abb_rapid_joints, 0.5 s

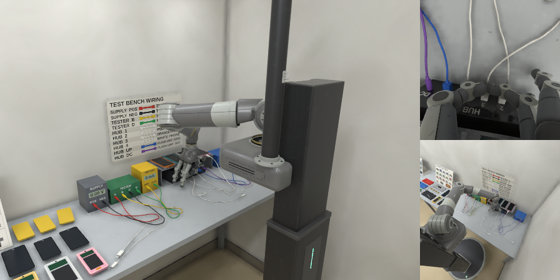R joints -36 94 -67 92 -61 -74 43, 648 -100 35, 11 -4 -99, -15 99 -5, 0, tips 0 -17 158, 30 95 176, 0 2 160, -30 95 176. Torso joints 876. Base. Camera -559 854 721, 71 -64 -30, -67 -74 1
MoveAbsJ [-35.7,93.7,-67.4,91.6,-60.5,-73.7,42.6], vmax, fine, tool0;
g_MoveTo 0.0;
Set_thumb [0.0,-17.0,158.2];
Set_index [30.3,94.6,176.0];
Set_middle [0.0,2.2,160.3];
Set_ring [-30.3,94.9,176.0];
Set_torso [875.8];
Set_base [0.0,0.0,0.0];

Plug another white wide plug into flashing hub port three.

MoveAbsJ [-37.2,92.7,-67.2,94.1,-59.2,-73.1,39.8], vmax, fine, tool0;
g_MoveTo 21.1;
Set_thumb [0.0,-26.8,159.6];
Set_index [30.3,119.3,162.2];
Set_middle [0.0,22.8,160.1];
Set_ring [-30.3,117.6,162.2];
Set_base [0.9,0.0,0.0];
